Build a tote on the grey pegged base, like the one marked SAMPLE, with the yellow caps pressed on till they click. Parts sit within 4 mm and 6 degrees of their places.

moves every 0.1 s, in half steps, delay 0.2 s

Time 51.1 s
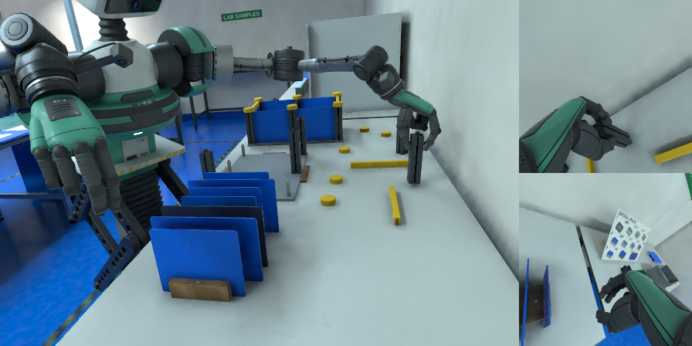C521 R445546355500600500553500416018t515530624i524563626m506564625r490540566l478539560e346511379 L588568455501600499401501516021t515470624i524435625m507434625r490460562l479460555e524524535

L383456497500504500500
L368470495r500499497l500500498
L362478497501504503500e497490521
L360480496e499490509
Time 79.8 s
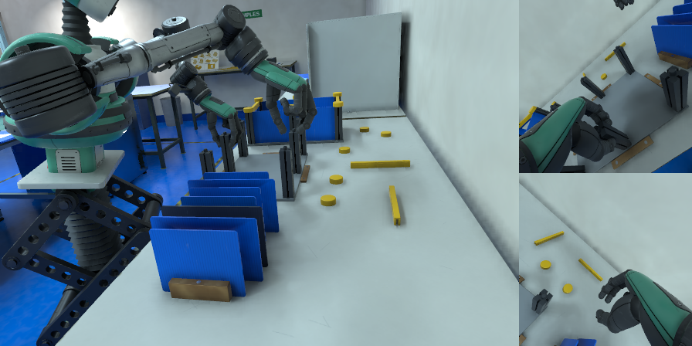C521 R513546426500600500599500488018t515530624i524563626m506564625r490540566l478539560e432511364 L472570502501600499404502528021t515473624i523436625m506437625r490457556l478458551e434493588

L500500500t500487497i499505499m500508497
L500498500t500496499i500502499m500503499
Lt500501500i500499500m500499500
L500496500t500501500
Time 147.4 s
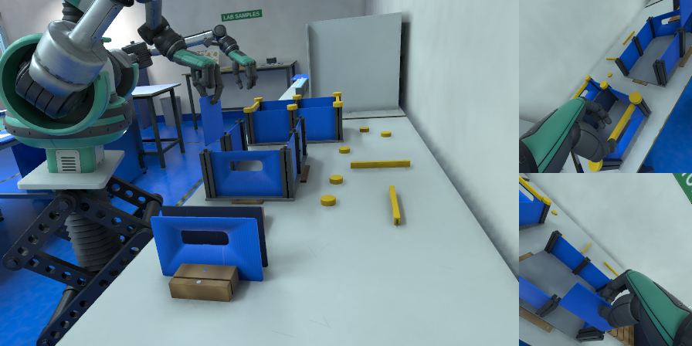C521 R468538487508599488597490479000t515539624i524553625m506553625r490543556l478542551e456469417 L487545607501600498420501560026t515474624i523433626m506433625r490460566l479461559e388508612

R500504504
R500502500505500499500
R497504493508500498500
R496508488511500497500
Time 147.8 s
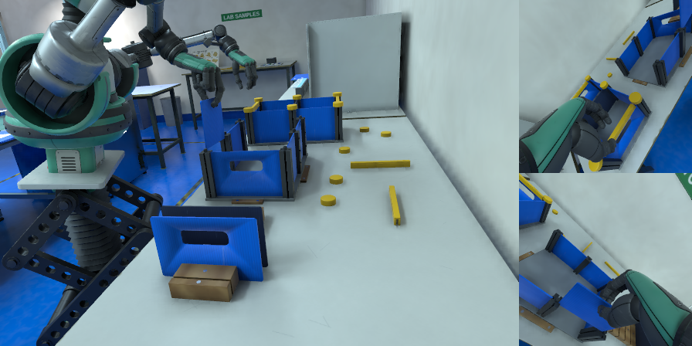C521 R468540487508599488597490479000t515539624i524553625m506553625r490543556l478542551e456470418 L487545607501600498420501560026t515474624i523433626m506433625r490460566l479461559e388508612

R497510486510500499500
R498508492505500499500
R499502497503500499500
hold
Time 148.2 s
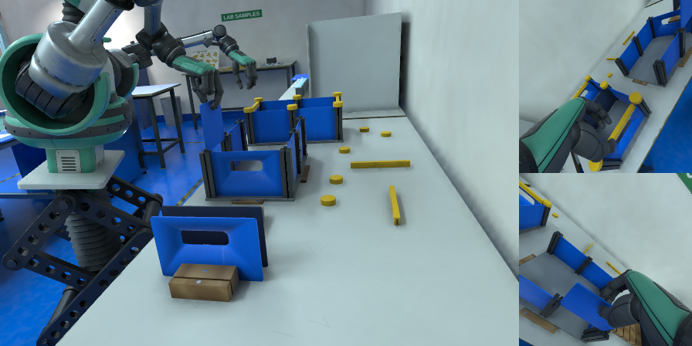C521 R467541485509599495597490478000t515539624i524553625m506553625r490543556l478542551e456471413 L487545607501600498420501560026t515474624i523433626m506433625r490460566l479461559e388508612

hold
R501514498
R501530498
R499548497503500499500e512510512
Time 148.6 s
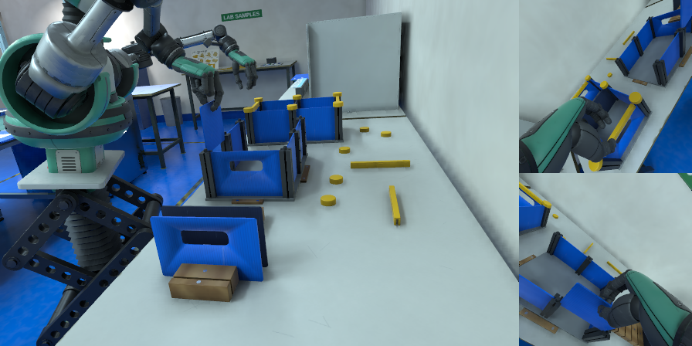C521 R467542485510599496597490478000t515539624i524553625m506553625r490543556l478542551e456471413 L487545607501600498420501560026t515474624i523433626m506433625r490460566l479461559e388508612

R500560500e516514516
R500572500e521522527
R500578500e525530532
R501572498e523528528
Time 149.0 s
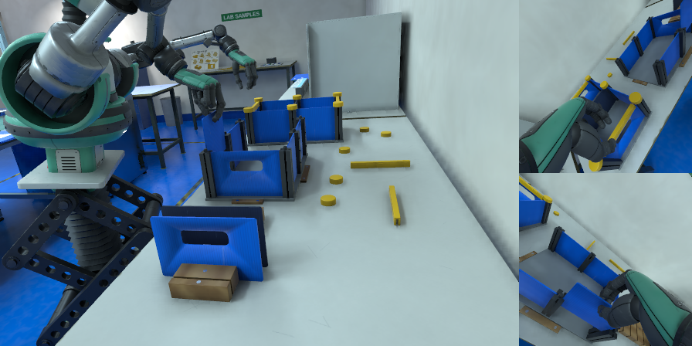C521 R467552485510599497597490478000t515539624i524553625m506553625r490543556l478542551e460475417 L487545607501600499420501560026t515474624i523433626m506433625r490460566l479461559e388508612

R498564499e521524524
R498544499
R500524500
R500510500
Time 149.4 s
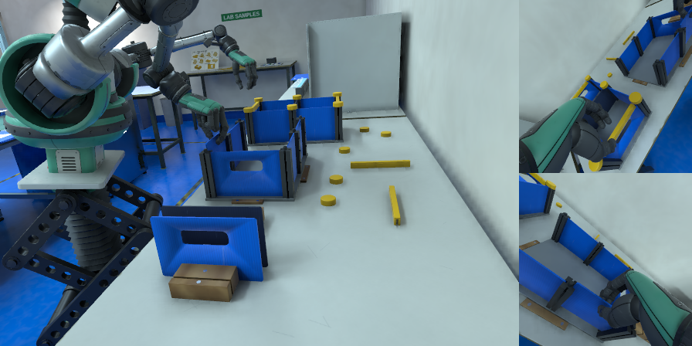C521 R467567485510599497597490478000t515539624i524553625m506553625r490543556l478542551e464480423 L487545607501600499420501560026t515474624i523433626m506433625r490460566l479461559e388508612

hold
hold
hold
R500498500t501504499i499498499m500498499
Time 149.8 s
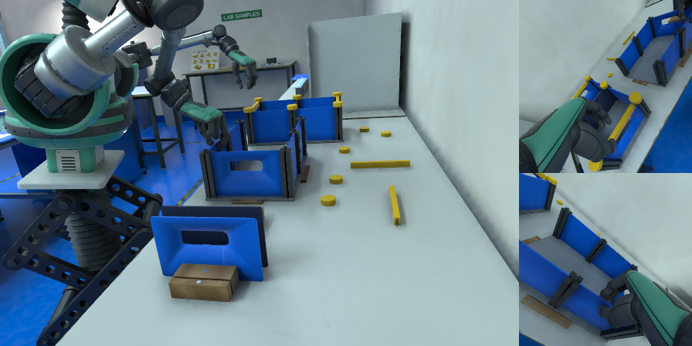C521 R467569485510599497597490478000t515539624i524553625m506553625r490543556l478542551e464481423 L487545607501600498420501560026t515474624i523433626m506433625r490460566l479461559e388508612

R500496500t500501500i500499500m500499500
R500494500t500499500i500501500m500501500
Rt500498500i500502500m500502500
Rt500498500i500503500m500503500
Rt500497500i500503500m500503500
Rt500496500i500506500m500507500r500499504l500499503
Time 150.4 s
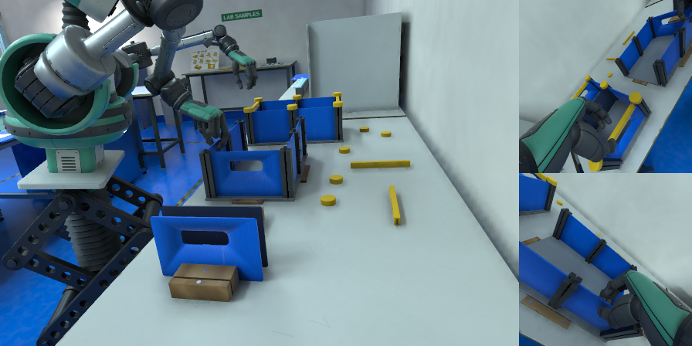C521 R467568485510599497597490478003t515537624i524554625m506554625r490543556l478542551e464480423 L487545607501600498420501560026t515474624i523433626m506433625r490460566l479461559e388508612

hold
Ri500504500r500498507l501498506
R500496500i500502500
R500478500t500499500r500501503l500500503
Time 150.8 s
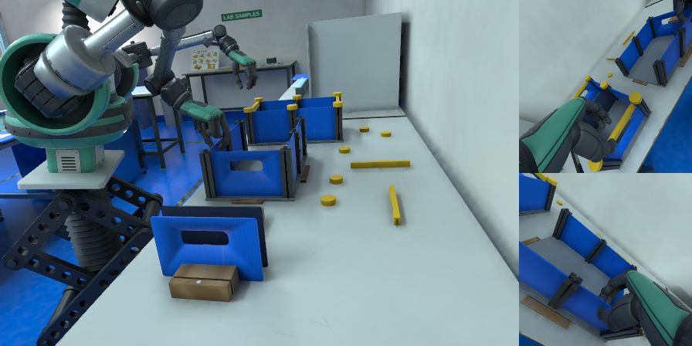C521 R467568485510599497597490478013t515533624i524560625m507561625r490542559l478541554e464480423 L487545607501600498420501560026t515474624i523433626m506433625r490460566l479461559e388508612

R501454498500498500500r500500502l500500502
R508424495500496500500r500500502l500500502
R520408486500494500500t500498500i500502500m500502500e464466436
R547422468500484500500e459484401
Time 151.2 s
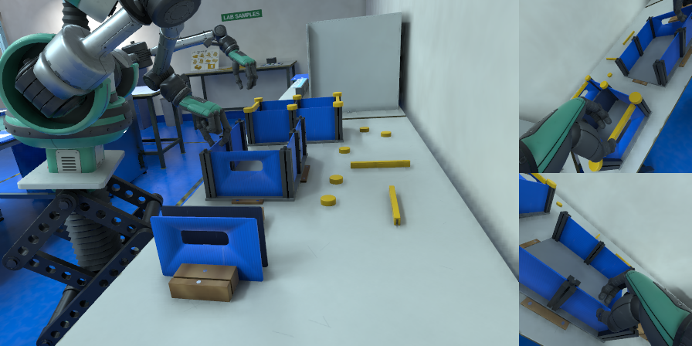C521 R468562485510599497597490479015t515532624i524561625m507562625r490541564l478540558e461477418 L487545607501600498420501560026t515474624i523433626m506433625r490460566l479461559e388508612

R577452449502474501500r500499501e457516374
R600480427502464501500e450548354
R611492412500458500500e438568351
R606498400500452500500e421580359
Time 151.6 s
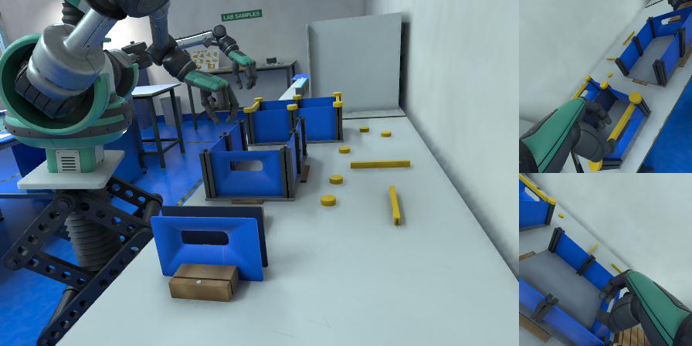C521 R479548478509600499599491492018t515530624i524563625m507563625r490541566l478539559e453479394 L486545607501600498420501560026t515474624i523433626m506433625r490460566l479461559e388508612

R595502392500448500500
R577500387501444498500
R559502382500442500500
R534502378500442500500
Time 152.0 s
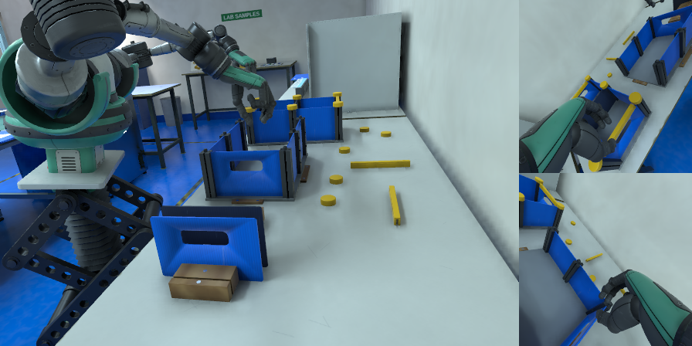C521 R500548458508600502596492526019t515530624i524563625m507564625r490540566l478539559e436496369 L487545607501600498420501560026t515474624i523433626m506433625r490460566l479461559e388508612

R511504376500440500500
R486506375499440497500
R462508372498440499500
R439510377498442499500e421566488
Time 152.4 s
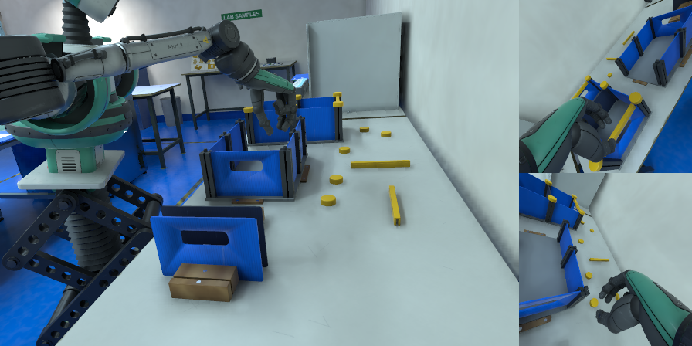C521 R506549433506600506578492562019t515530624i524563625m507564625r490540566l478539559e418512359 L487545607501600498420501560026t515474624i523433626m506433625r490460566l479461559e388508612

R421510383497444501500e429564495
R408510393497448501500e433566502
R397512399496452502500e435560508
R402518415496458502500e440550511
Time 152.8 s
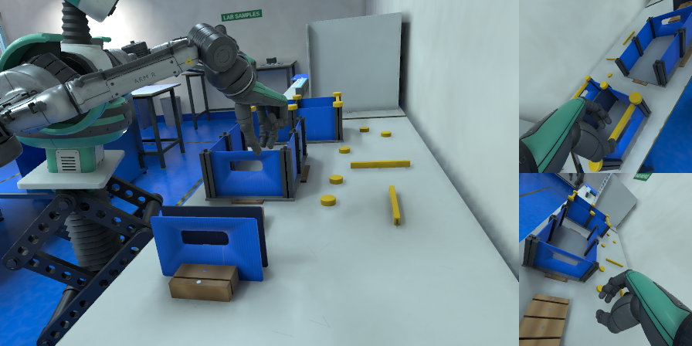C521 R493551408504600508549491587019t515530624i524563625m507564625r490540566l478539559e403526357 L487545607501600498420501560026t515474624i523433626m506433625r490460566l479461559e388508612

R418530435496468502500e455538513
R446538458498478503500
R473536479
R490526494
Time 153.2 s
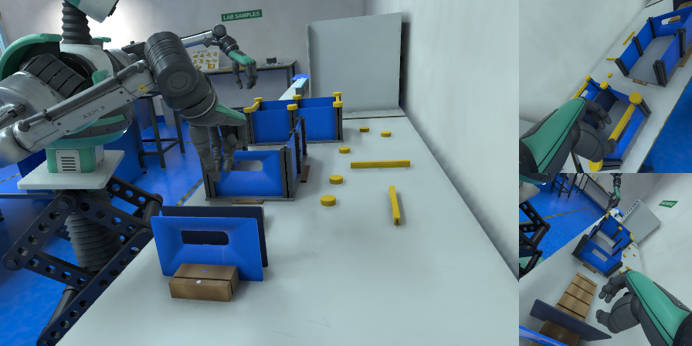C521 R475555392503600508526491596019t515530624i524563625m507564625r490540566l478539559e392535360 L486545607501600498420501560026t515474624i523433626m506433625r490460566l479461559e388508612

R498512499496498502500
hold
R500500500
hold
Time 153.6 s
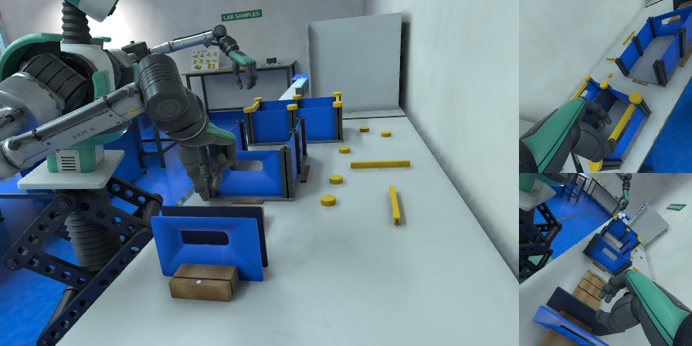C521 R473560390501600507522493597019t515530624i524563625m507564625r490540566l478539559e391536360 L487545607500600498420501560026t515474624i523433626m506433625r490460566l479461559e388508612

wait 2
R498508499t500501500m500499499
R496520500500502500500t501506499i500498500m500497499r500500499l500500499
R494534499t500501500i500501500m500499500r499500500l501500500
R494542499t501504499i500499500m500498500r500500499
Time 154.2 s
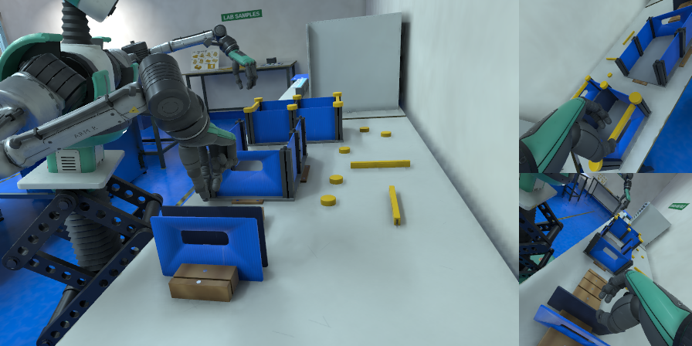C521 R473561390501600507522493597018t515531624i524563625m507563625r490540566l478539559e390536360 L487545607501600498420501560026t515474624i523433626m506433625r490460566l479461559e388508612

R497542498t500498501m500500501r500500501
R500534500t500502500m500499500r501500500e495510504
R500518500t500506499i500497500m500497499r500500498l500500498
Rt500499500i500499500m500501500r499500500l500500501
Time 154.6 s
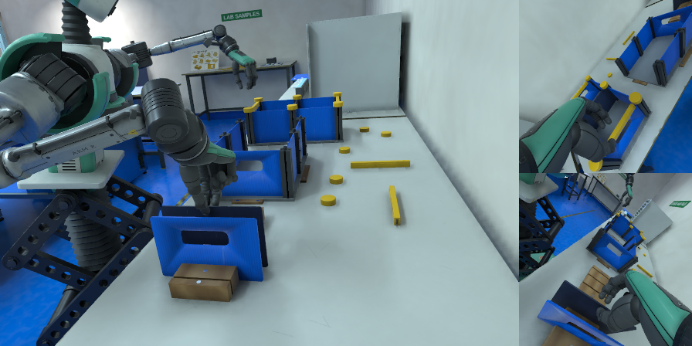C521 R472569390501600507523493597014t515533624i524562625m507561625r490540566l479539559e388537361 L487545607501600499420501560026t515474624i523433626m506433625r490460566l479461559e388508612

Rm500501500r500500501
Ri500501500
R500500500t500501500i500498500m500497500
Rt500504500i500496500m500495500
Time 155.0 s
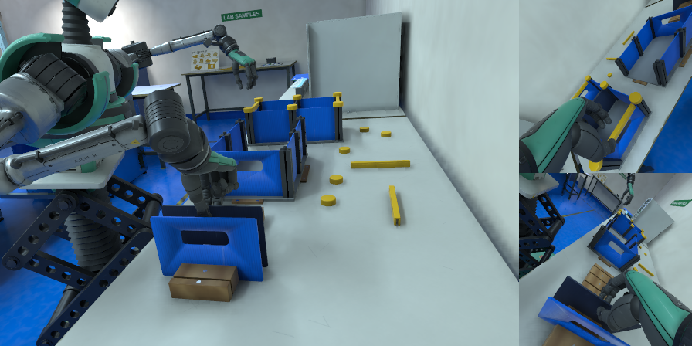C521 R472571390501600507523493597013t515533624i524561625m507562625r490540566l479539560e388538361 L487545607501600499420501560026t515474624i523433626m506433625r490460566l479461559e388508612

hold
Rt500503500i500496500m500495500
Rt500503500i500496500m500495500
Rt500503500i500496500m500495500
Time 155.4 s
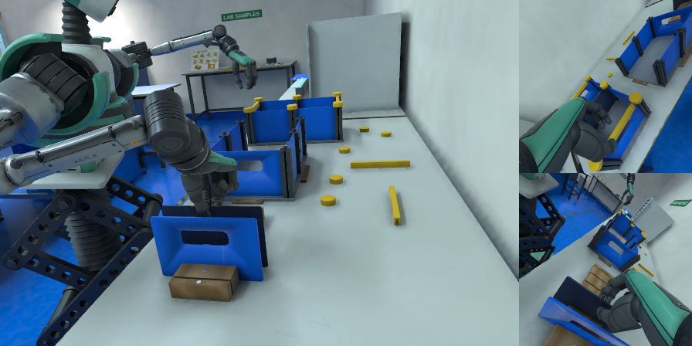C521 R472571390501600507523493597007t515536624i524558625m507557625r491540566l479539560e388538361 L487545607501600499420501560026t515474624i523433626m506433625r490460566l479461559e388508612

Rt500503500i500495500m500496500
Rt500499500i500498500m500499500
Rt500504498m499498498r500500499l500500499
Rt501509497i499498499m499496498r500500497l500500497
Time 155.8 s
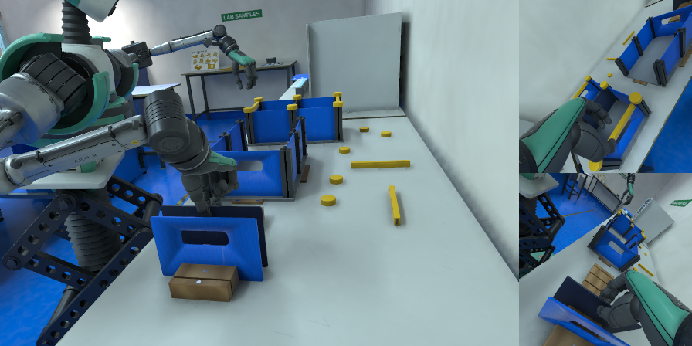C521 R472571390501600507523493597001t515537624i524553626m507553626r491540566l479539560e388538361 L487545607501600498420501560026t515474624i523433626m506433625r490460566l479461559e388508612

R500498500m499497498
R500490500m500496499r500500497
R500480500i499497498m500496498r500500497l501501498
R500462500m500495498l501501498
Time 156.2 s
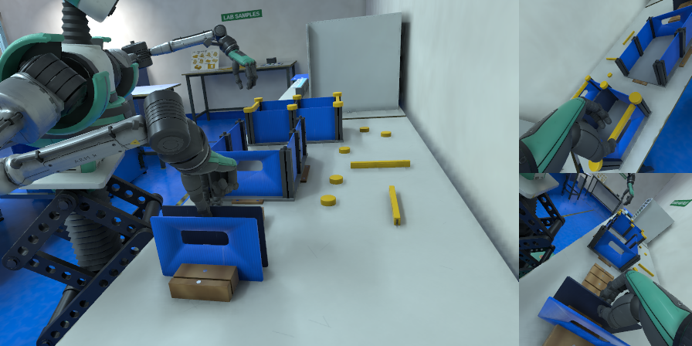C521 R472570390501600507523493597000t515539624i523553625m506553625r491540564l479539557e388538361 L487545607501600499420501560026t515474624i523433626m506433625r490460566l479461559e388508612

R500440500r500500497l501501498
R500412500r499500497l500500498e520490493
R499392502e531482491
R499376502t500507498m500496498r500501497l500500498e538470488
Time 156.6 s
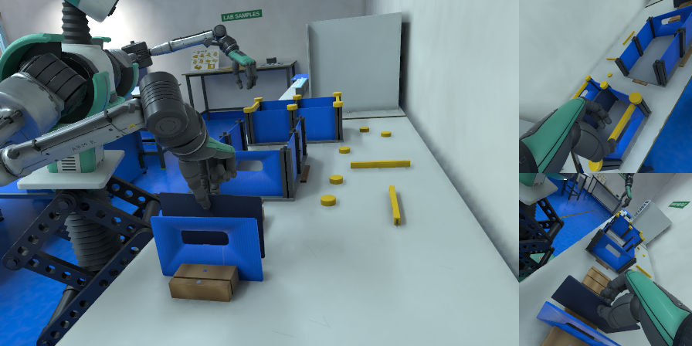C521 R472561390501600507523493597000t515539624i523553625m506552625r491540561l479540555e390536360 L487545607501600499420501560026t515474624i523433626m506433625r490460566l479461559e388508612

R500374507e545462487
R507390532r500501498l500501498e547458488
R512416561e543460491
R520450596498500499500e545458494
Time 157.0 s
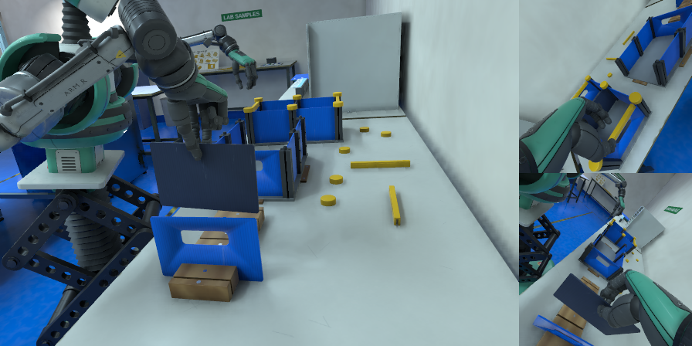C521 R472536391501600507523493597000t515539624i523554625m507552625r491541558l479541553e398529358 L487545607501600499420501560026t515474624i523433626m506433625r490460566l479461559e388508612

R526470620r500501499l500501499e544458496
R526484635
R527488638501500498500
R529488639502500497500i500497499r499502499
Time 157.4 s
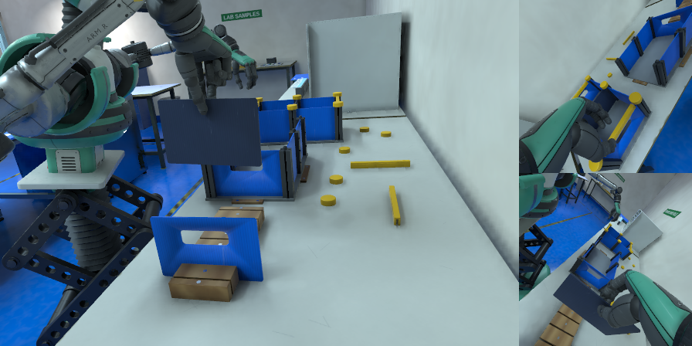C521 R476526412502600505523494597000t515539624i523554625m507552625r490541557l478542551e408520357 L487545607501600499420501560026t515474624i523433626m506433625r490460566l479461559e388508612

R529490639
R529492639502500497500
R529496639500500496500e577418539
R529498639
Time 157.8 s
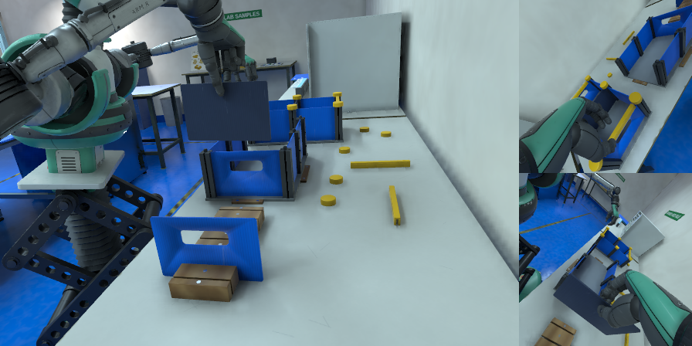C521 R482524440503600505523494597000t515539624i524554625m507552625r490543556l478542551e423505361 L487545607501600499420501560026t515474624i523433626m506433625r490460566l479461559e388508612

R530496637502502497500
R529498639502502497500
R530500637e576434587
R529504631502500497500e568442592
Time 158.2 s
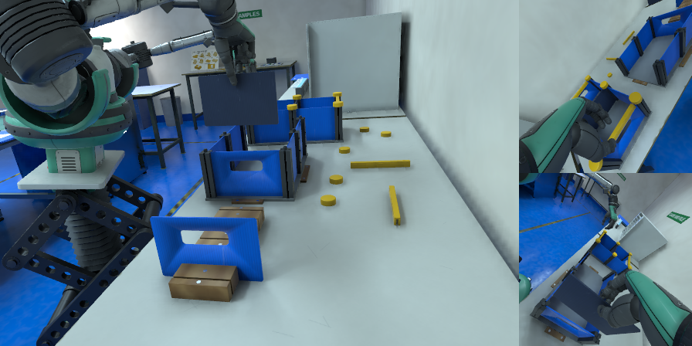C521 R487523468504600505523494597000t515539624i524554625m507552625r490543556l478542551e440489374 L487545607501600499420501560026t515474624i523433626m506433625r490460566l479461559e388508612

R525512618502500497500e559458589
R518530587502500497500e544482566
R512548554e529498541
R509548524502500497500
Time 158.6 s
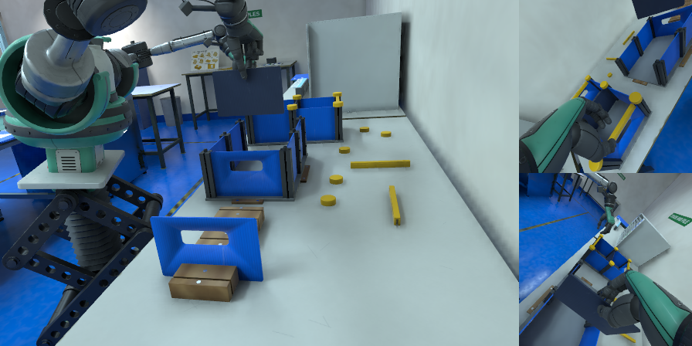C521 R492525493506600504523494597000t515539624i524554625m507552625r490543556l478542551e452480392 L487545607501600499420501560026t515474624i523433626m506433625r490460566l479461559e388508612

R504538505
R501522498
hold
hold
